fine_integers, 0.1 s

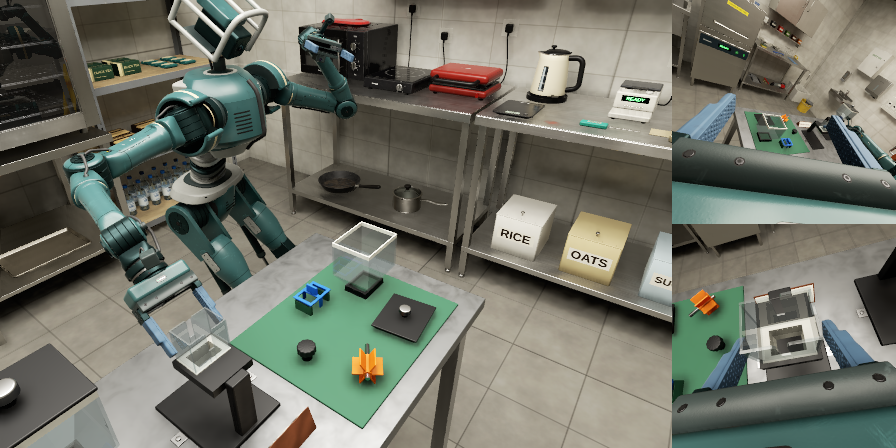R 423 -747 185, 73 -21 -66, -27 -96 1, 88. L 354 120 497, 69 -72 -7, -67 -68 30, 110. Base. Camera 868 -1193 738, -32 80 -51, 93 36 -2
42256,-74742,18470,27296,-3740,12428,8758,35352,11967,49742,18287,-4669,14952,11000,0,0,0

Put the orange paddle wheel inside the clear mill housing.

39731,-73971,21373,27351,-3945,12430,8758,35354,11976,49719,18289,-4666,14952,11000,10,13,0
